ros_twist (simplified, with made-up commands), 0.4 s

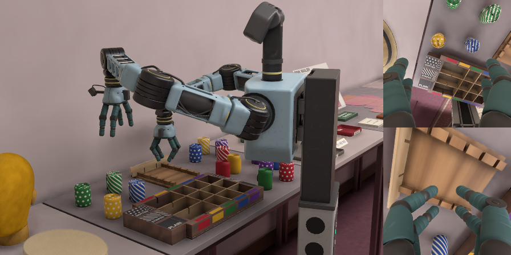R 497 -188 912, -1 1 -100, -100 -5 1, 26, tips 19 -21 131, 19 21 131, -19 21 131, -19 -21 131. L 521 155 1117, 0 0 -100, 0 -100 0, 112, tips 19 66 131, 19 -66 131, -19 -66 131, -19 66 131. Base. Camera -239 1597 1536, 32 -91 -25, -94 -33 -2

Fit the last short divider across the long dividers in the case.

right_twist: {linear: {x: 0.124, y: -0.160, z: 0.006}, angular: {x: 0.00, y: 0.00, z: -0.71}}
right_gripper: {position: 0.026}
right_thumb: {thumb_x: 0.000, thumb_y: 0.000, thumb_z: 0.000}
right_index: {index_x: 0.000, index_y: 0.000, index_z: 0.000}
right_middle: {middle_x: 0.000, middle_y: 0.000, middle_z: 0.000}
right_ring: {ring_x: 0.000, ring_y: 0.000, ring_z: 0.000}
left_twist: {linear: {x: 0.000, y: 0.000, z: 0.000}, angular: {x: 0.00, y: 0.00, z: 0.00}}
left_gripper: {position: 0.112}
left_thumb: {thumb_x: 0.000, thumb_y: 0.000, thumb_z: 0.000}
left_index: {index_x: 0.000, index_y: 0.000, index_z: 0.000}
left_middle: {middle_x: 0.000, middle_y: 0.000, middle_z: 0.000}
left_ring: {ring_x: 0.000, ring_y: 0.000, ring_z: 0.000}
cmd_vel: {linear: {x: 0.000, y: 0.000}, angular: {z: 0.000}}
